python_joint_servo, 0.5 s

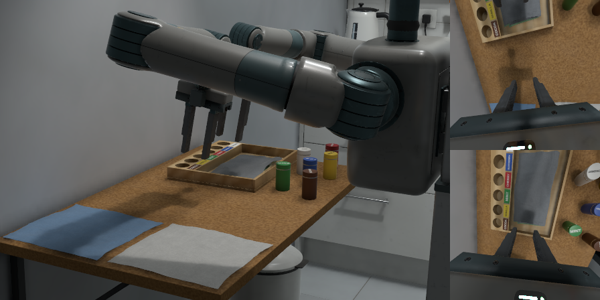R joints 89 43 -79 123 86 -97 -11, 538 -184 897, 16 0 -99, -99 -2 -16, 45. L joints 105 18 -99 113 92 -82 6, 535 5 895, 17 0 -99, -99 -2 -17, 45. Torso joints 582. Base. Camera -316 1546 1365, 43 -86 -26, -89 -45 1
right.servo_j([1.555, 0.746, -1.378, 2.152, 1.495, -1.699, -0.199])
right.gripper.move(0.045)
left.servo_j([1.829, 0.313, -1.722, 1.979, 1.597, -1.423, 0.102])
left.gripper.move(0.045)
torso.move(0.582)
base.move(0.000, 0.000, 0.000)

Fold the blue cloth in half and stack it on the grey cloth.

right.servo_j([1.567, 0.460, -1.398, 1.930, 1.505, -1.719, -0.123])
left.servo_j([1.827, 0.556, -1.743, 1.977, 1.635, -1.435, -0.160])
